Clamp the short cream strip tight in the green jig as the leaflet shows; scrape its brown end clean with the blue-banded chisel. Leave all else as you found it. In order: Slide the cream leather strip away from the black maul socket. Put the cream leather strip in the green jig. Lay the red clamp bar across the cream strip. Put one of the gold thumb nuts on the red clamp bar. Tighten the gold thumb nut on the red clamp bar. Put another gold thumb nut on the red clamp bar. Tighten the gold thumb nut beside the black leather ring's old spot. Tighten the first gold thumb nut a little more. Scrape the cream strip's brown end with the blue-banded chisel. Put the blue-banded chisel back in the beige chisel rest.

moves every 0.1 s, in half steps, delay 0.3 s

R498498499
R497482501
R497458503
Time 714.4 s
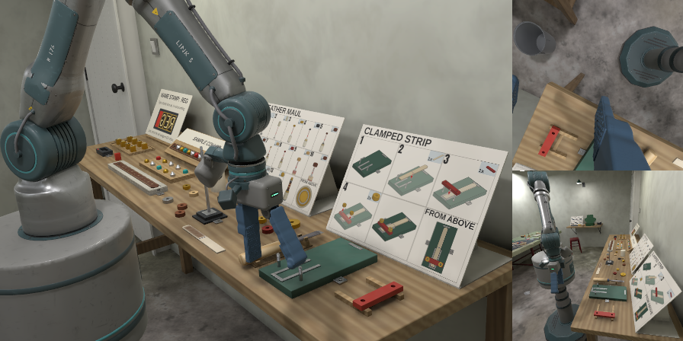C517 R490609468500600500429500570090e433472493

R493432510500496500500
R486418523500492500493
R479420546502484501500
R472436569502476501495
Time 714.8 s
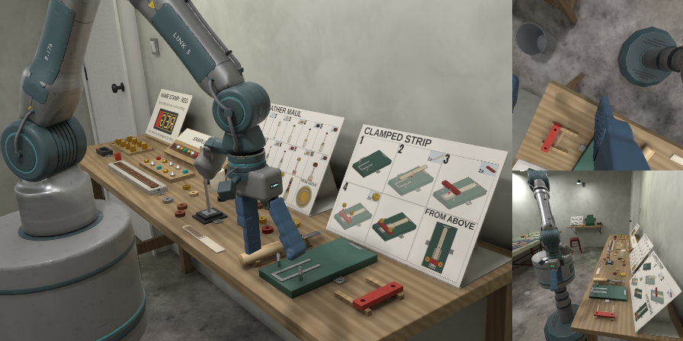C517 R490599469500600500427500569086e428469496

R468458586501472503500
R463480595501468503495
R460494599503466503500
R460498599503466503494
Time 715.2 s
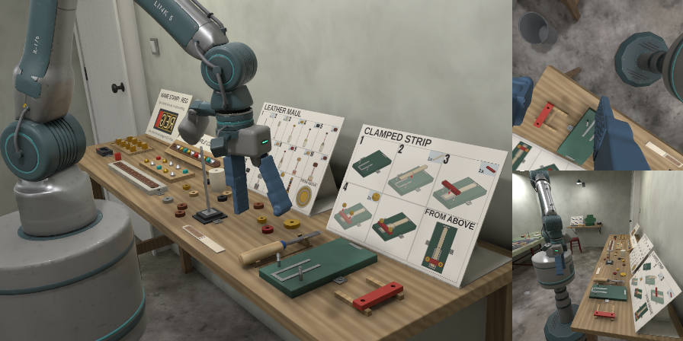C517 R485587482499600500418499557078e415462505

R460500600503466503500
R460500600503466503495
R460500600503466503500
R462498599503466503494
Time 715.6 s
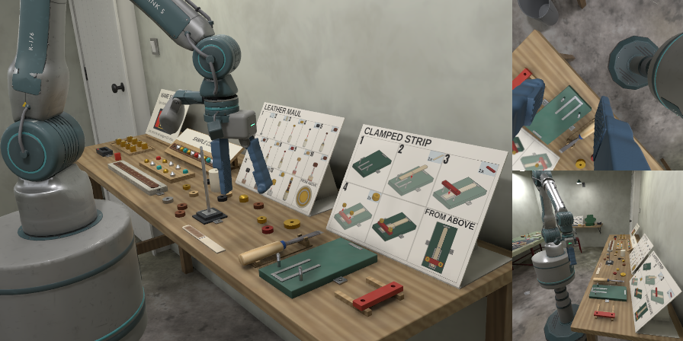C517 R477587503497600500406497535067e407460513

R462498599503466503500
R460500600503466503495
R460500600503466503500
R460498600501466503494
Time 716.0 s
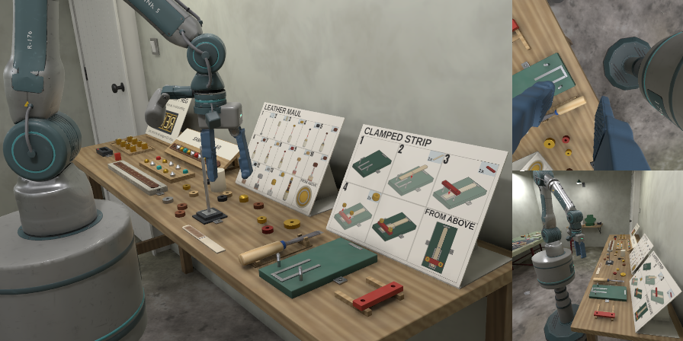C517 R469587524495600500401495510056e402458517

R462498599501466503500
R462500599503466505495
R462500599503466505500
R462500599503466503495
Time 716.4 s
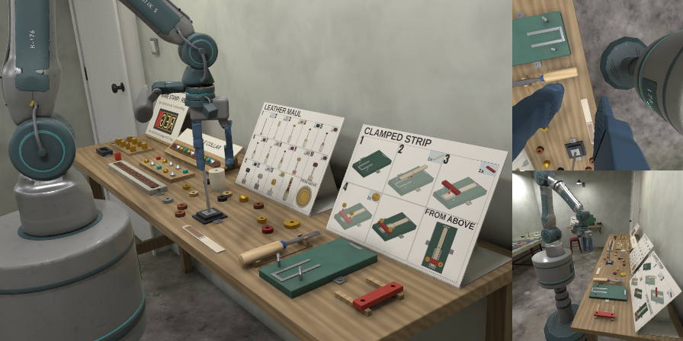C517 R460587548494600497402493481041e399458521

R463498597501468503500
R464500592501470503500
R471500577501474503500
R478500556501480503500
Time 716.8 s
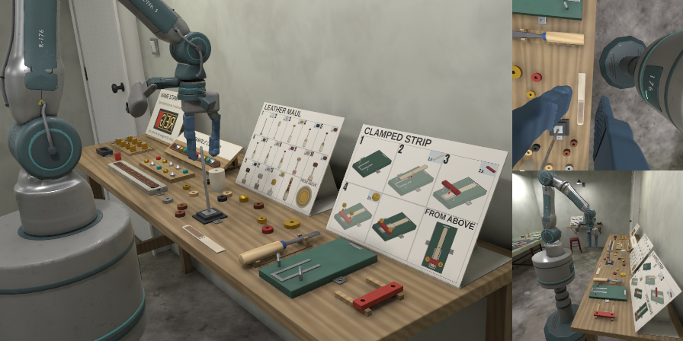C517 R453587567493600495409491461035e401459527

R485498533503488503500
R492498512503496503497
R497498501502500501497
hold
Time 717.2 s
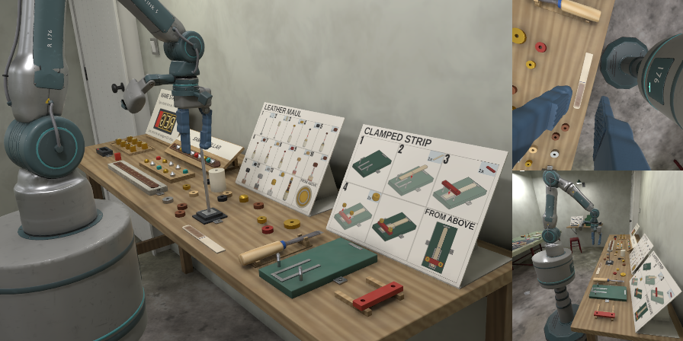C517 R448587580492600494416490447035e402460532

hold
hold
hold
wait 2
R499496497
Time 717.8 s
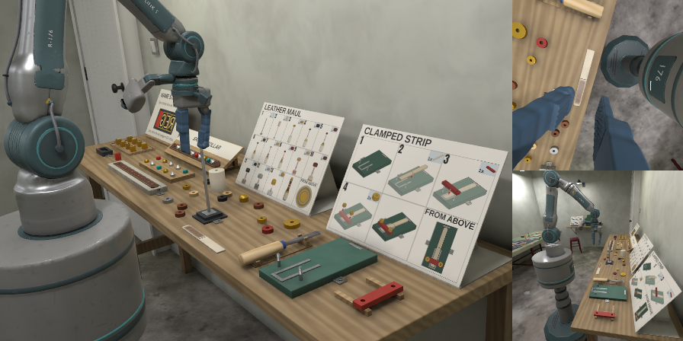C517 R448587580492600495416490447032e402460532

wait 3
R498502499
R498508499e501510503
R499518497e502522501
R499528497e500532500
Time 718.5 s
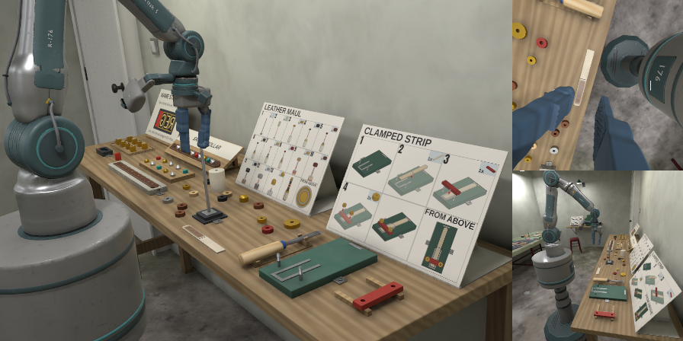C517 R448587580492600495416490447032e402460532

R499536497e502538501
R498544499e505542504
R498548499e506544506
R498546499e504544506
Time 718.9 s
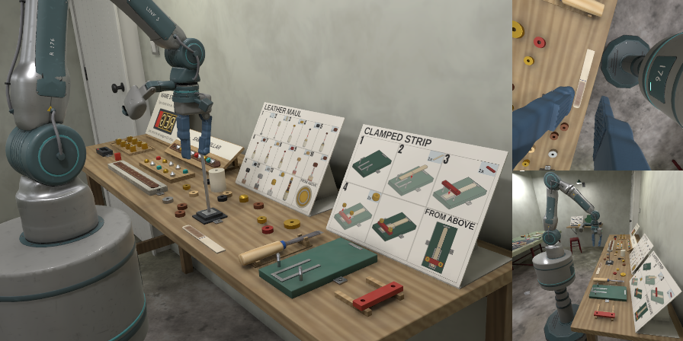C517 R448593580492600495416490447032e402466532

R499542497e501542503
R499538497e502542501
R499538497e502542501
R498536499e500542500
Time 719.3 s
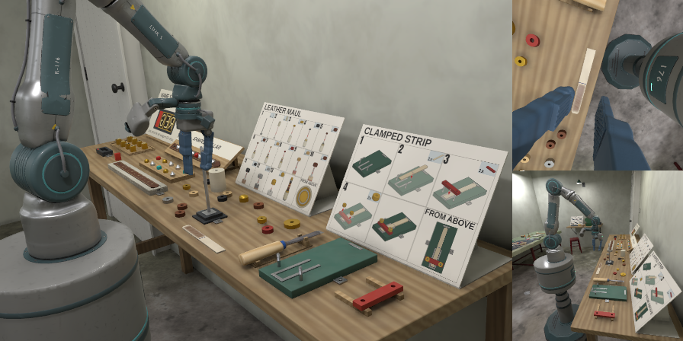C517 R448604580492600495416490447032e403475533

R498538499e501542503
R498538499e501542503
R499540497e503542503
R499538497e502542501
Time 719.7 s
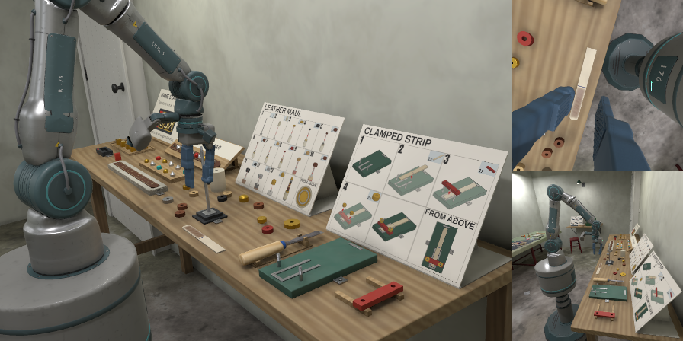C517 R448614580492600495416490447032e403484533

R498540499e501542503
R498540499e501542503
R498538499e502542501
R499536497e500542500
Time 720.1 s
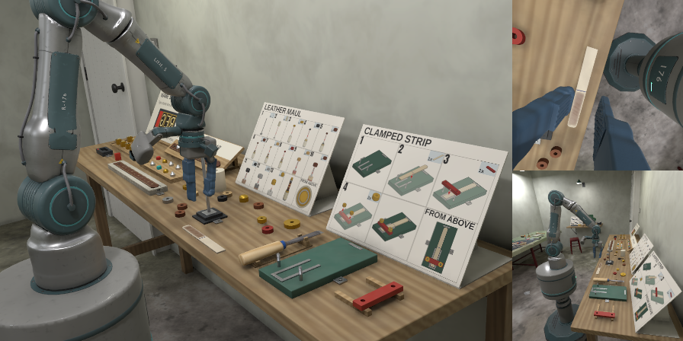C517 R448621580492600495416490447032e403493533

R499540497e501542503
R499540497e503542503
R500538500e501542503
R498538499e501542503
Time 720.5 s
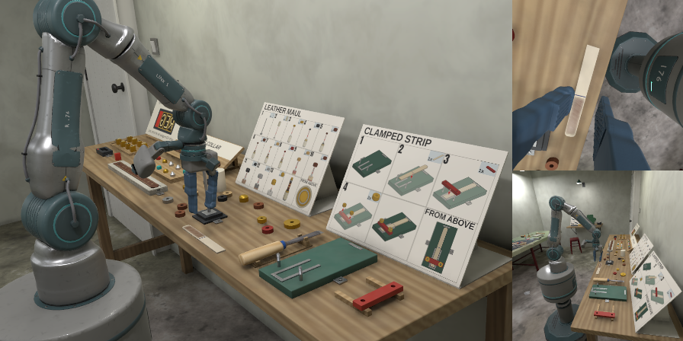C517 R447632580492600495416490447032e403502533

R498538499e501542503
R498538499e502542501
R499532497e499542497
R499524497e496538494
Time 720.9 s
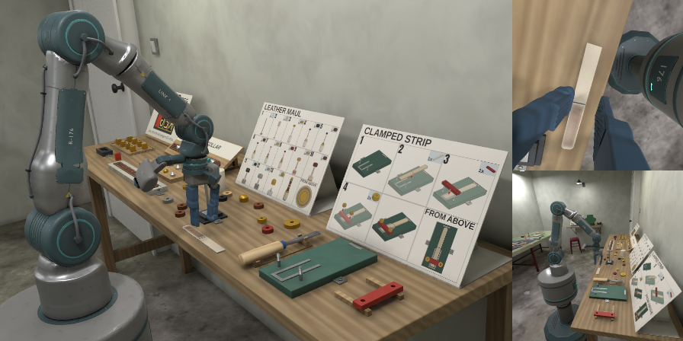C517 R447639580492600495416490447032e403511533

R501514498e497526497
R500506500
hold
R498500499
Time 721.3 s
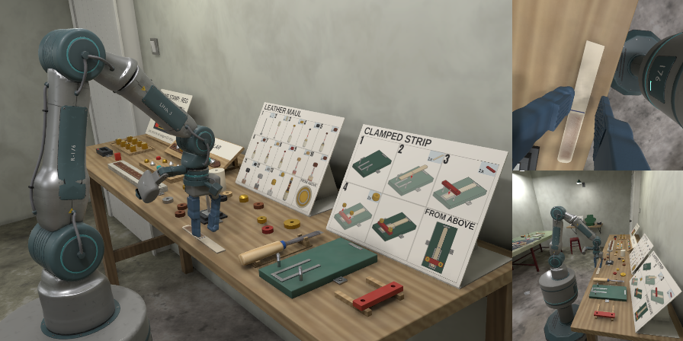C517 R448645580492600495416490447032e402519532

hold
hold
hold
R502500501500498500500
R505502504500496500500
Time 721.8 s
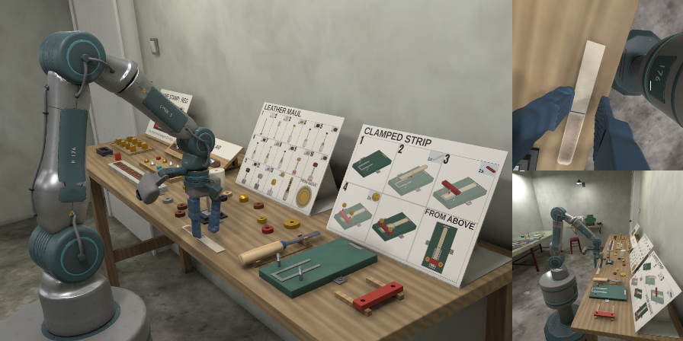C517 R448645580492600495416490447032e402519532

R504504506500496500500
R501508503
R500510500
R499510497
R499508497
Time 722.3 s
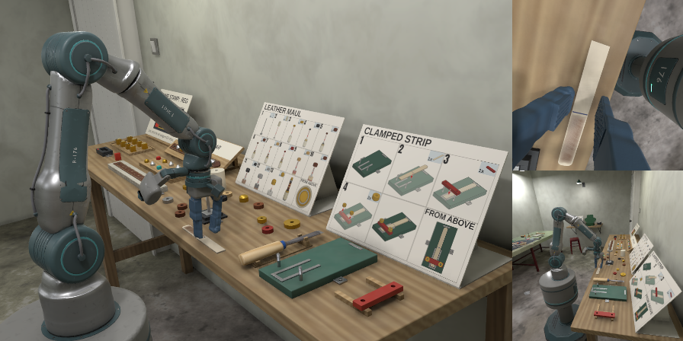C517 R449647581492599495417490445032e404519534

R498508499
R500510500
R500510500
R499508497
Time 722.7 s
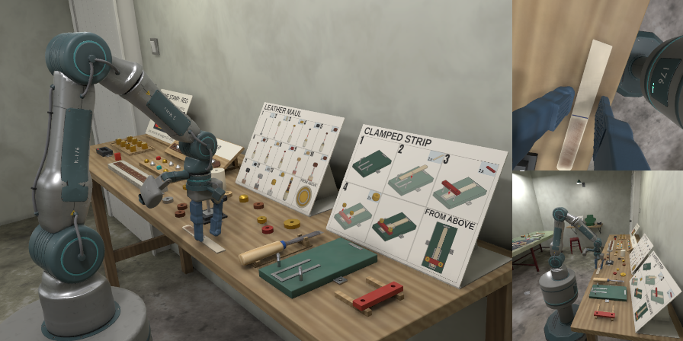C517 R449649581492600495417490445032e405520535

R499508497
R498508499
hold
R498498499
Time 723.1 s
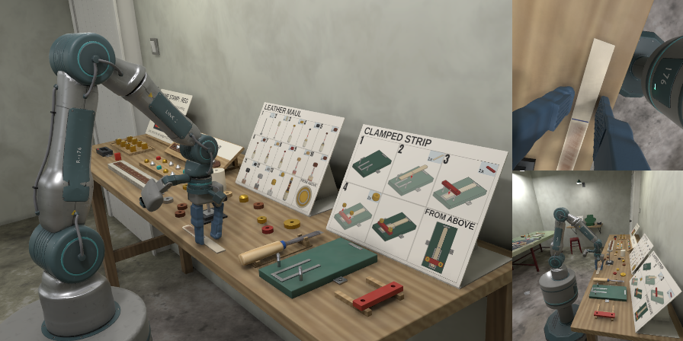C517 R449651581492600495417490445032e406520536

hold
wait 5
R500496500500498500500
R509496505500492500500
R520498511500486500500
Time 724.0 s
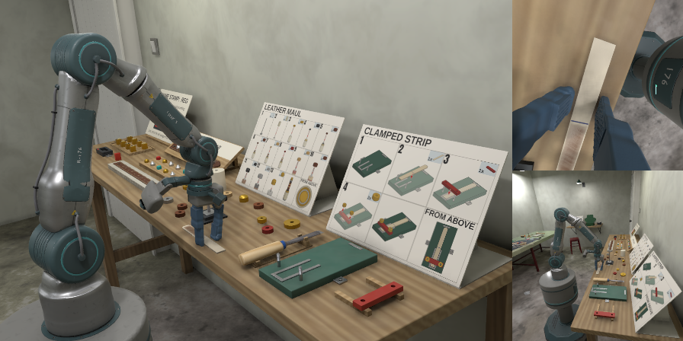C517 R449652581492600495417490445032e406520536

R528500517500478500500
R529498520500470500500
R531498522501468498500
R528498524501470498500
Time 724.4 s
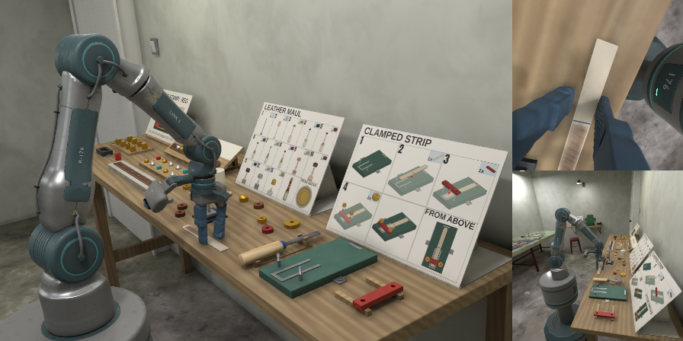C517 R452652583492599494423490437032e409521539

R521498519500474500500
R512498514500482500500
R491498514501490498500
R470498516
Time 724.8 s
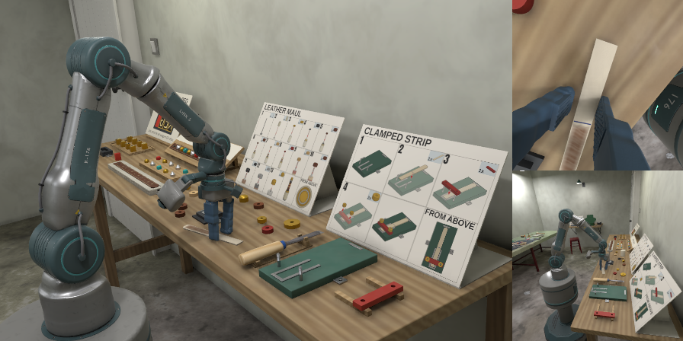C517 R458652588493599492439490421032e413524543

R457496522
R455498530
R459498529
R464498522
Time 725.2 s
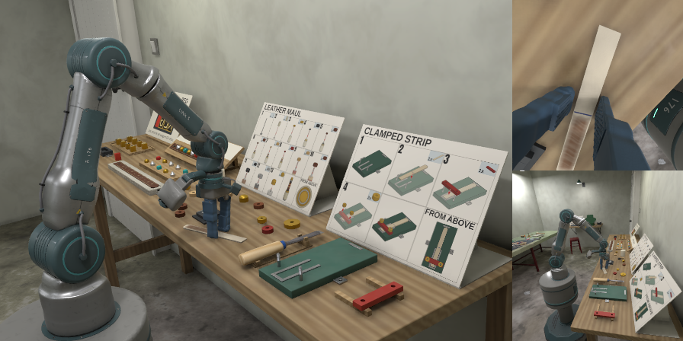C517 R452652593495600492443490419032e411523544

R472498502501494503500
R481498481501486503500
R486498466500476500500
R486498460500468500500
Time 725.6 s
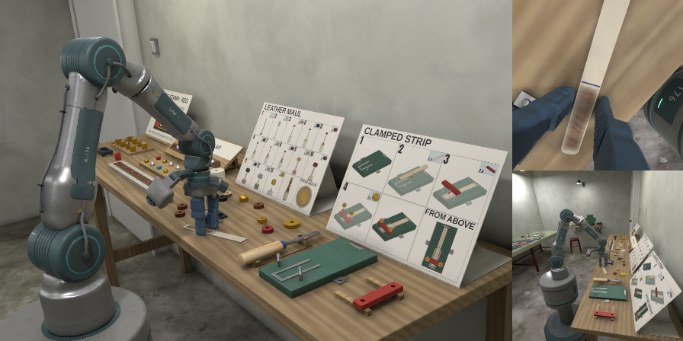C517 R446652596495599492444490418032e408523545

R486498458500466500500
R491498457500466500500
R493498456500466500500
R495498456498466499500
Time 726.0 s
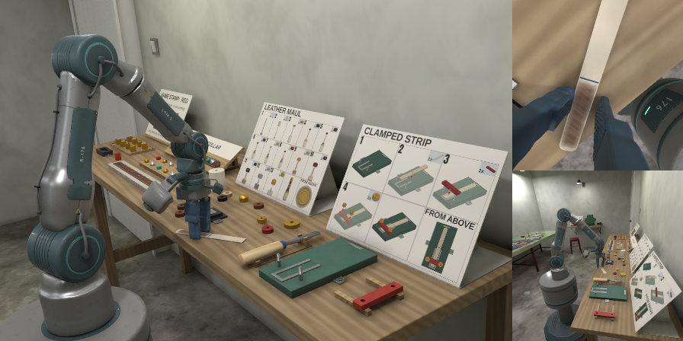C517 R443652588497600491466490406032e404521540

R497498457498466499500
R499498458500468500500
R501500465500474500500
R500496475500482500500
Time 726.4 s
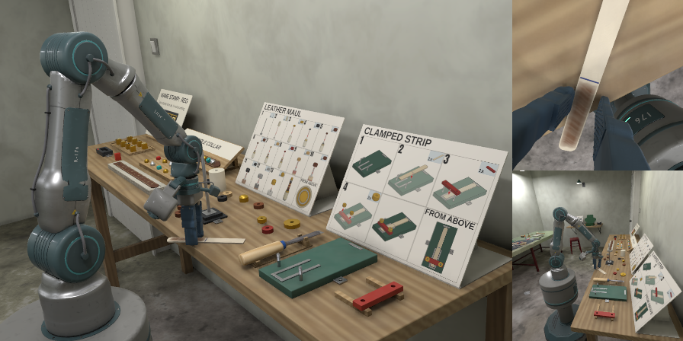C517 R442652580499600490488490401032e401519534

R489484488503490499500
R477474499507496498500
R465478504513500500500
R463490503515502500500
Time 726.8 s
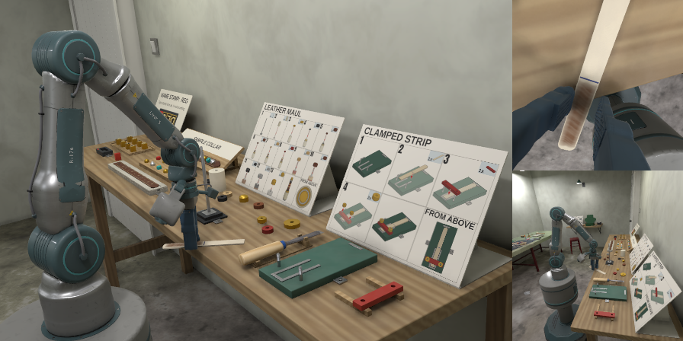C517 R442650574500600492503492400032e398518530

R477496501
R491498501
hold
hold
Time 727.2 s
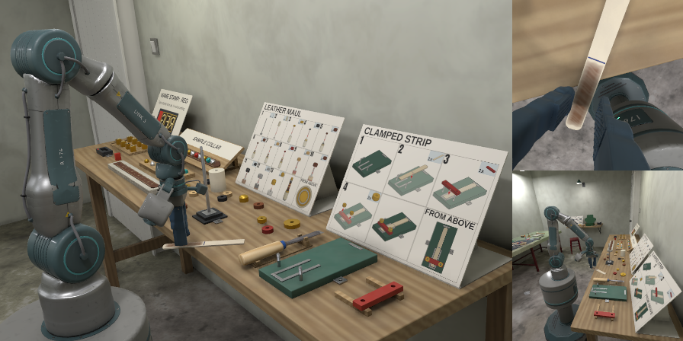C517 R435648575501600500502500400032e392516523

R481502500502502501500
R467508504502504501500
R469518505500504500500
R482526505
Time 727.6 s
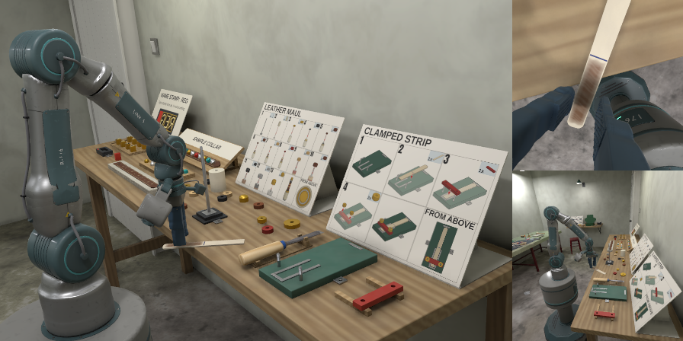C517 R433649575500600500501500400032e392516523

R492524504
R497516503500500500483
R499508502
hold
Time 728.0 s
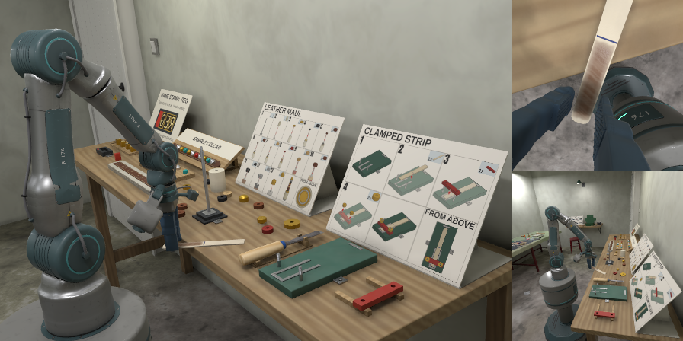C517 R430653576500600500500500400032e393517526

hold
R499494497
R499480497
R501462498
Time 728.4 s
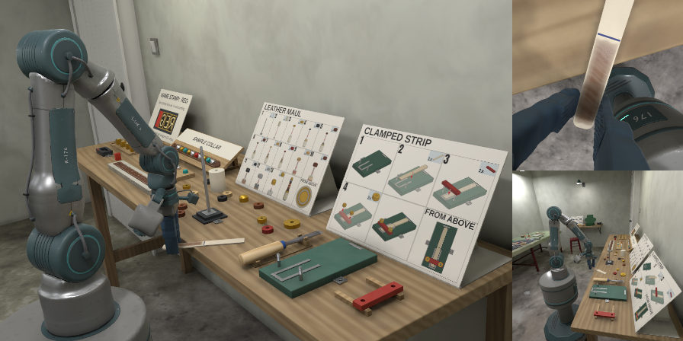C517 R430654577500600500500500400025e394517527

R504436499502504501500
R512420495500510500500
R538424487499528502500
R568440478497548501500
